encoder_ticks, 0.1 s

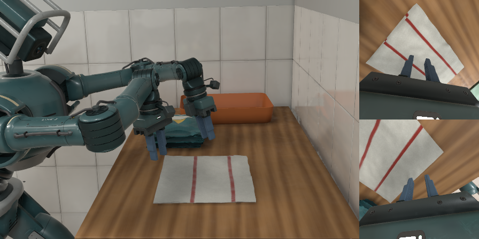R joints 97 23 -83 105 -88 95 -64, 418 -30 108, 12 3 -99, -54 -84 -9, 29. L joints 95 30 -83 88 82 -92 -90, 552 128 110, 25 0 -97, 53 -83 14, 29. Torso joints 256. Base. Camera 588 -1308 564, -8 96 -27, 100 7 -3
3151,2305,1108,3247,1048,3132,1320,29,3129,2394,1108,3046,2978,1003,1025,29,256,0,0,2048

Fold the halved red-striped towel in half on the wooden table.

3149,2272,1107,3210,1053,3134,1248,32,3128,2353,1105,2980,2975,1013,931,32,256,0,0,2048
